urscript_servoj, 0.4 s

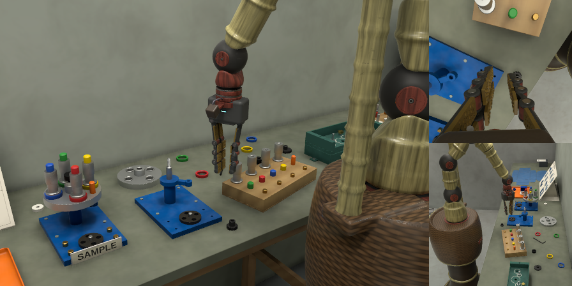R joints -37 2 35 115 1 28 87, 357 247 150, 0 1 -100, -79 -62 -1, 22. Torso joints 264. Base. Camera -548 717 618, 84 -40 -37, -43 -90 1
servoj([-0.6388, 0.0281, 0.6102, 2.0132, 0.0243, 0.4815, 1.5229])
rq_move(212)
set_torso([0.264])
set_base([0.000, 0.000, 0.0000])

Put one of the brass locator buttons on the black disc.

servoj([-0.4306, -0.0172, 0.6705, 2.1086, 0.0130, 0.3728, 1.0842])
set_torso([0.268])
